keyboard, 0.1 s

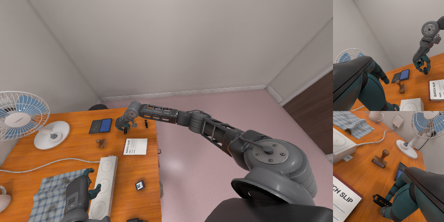R -280 685 337, -1 100 0, -99 -1 -11, 7, tips 15 31 124, 15 61 125, 7 44 65, -10 42 56. L -287 521 38, -13 91 40, 49 41 -77, 32, tips 15 -14 124, 15 -80 126, 6 -43 75, -10 -41 66. Base. Head -50 54. Camera 1484, 0 81 58, 100 0 0

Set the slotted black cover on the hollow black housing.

R> d13 r12 w6 x7 L> x1
